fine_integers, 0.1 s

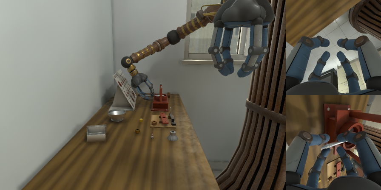R 540 -415 91, -55 6 -83, -50 77 39, 35, tips 0 -27 179, 28 0 179, 0 27 179, -27 0 179. L 413 417 367, 0 0 -100, 0 -100 0, 36, tips 0 28 179, 27 0 179, 0 -27 179, -27 0 179. Base. Camera 703 892 420, -9 -97 -24, -100 9 0
53978,-41514,9094,8468,-24442,-3421,3494,0,-2736,17867,2763,-26,17863,-21,2718,17898,-2732,35,17888,41305,41663,36748,31402,3,-40,3564,0,2791,17890,2734,0,17871,-1,-2733,17872,-2731,0,17872,0,0,0

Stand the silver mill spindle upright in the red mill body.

53980,-41595,9140,8473,-24458,-3402,2865,0,-2236,17867,2263,-26,17863,-21,2218,17898,-2232,35,17887,41292,41677,36742,31404,4,-25,3534,0,2732,17925,2730,0,17930,-1,-2728,17931,-2728,0,17931,7,0,-3
